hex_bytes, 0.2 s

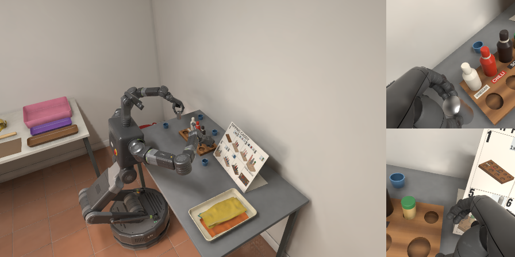R 65 1171 1438, -10 92 39, 96 0 26, 59, tips 15 10 124, 24 84 125, 6 84 125, -10 40 66, -21 39 60. L -147 1094 1771, 6 98 -17, -96 0 -29, 28, tips 16 -24 124, 24 -67 125, 7 -67 125, -10 -43 56, -22 -42 51. Base. Camera 1281, -1 58 81, 100 2 0

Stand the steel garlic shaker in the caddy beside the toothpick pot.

6CF75E7C08476C27495968007F280080080F80080081080080080080080080080098C7BF8597F2801834DD8800800800800800800800800800800800800800800800800800800
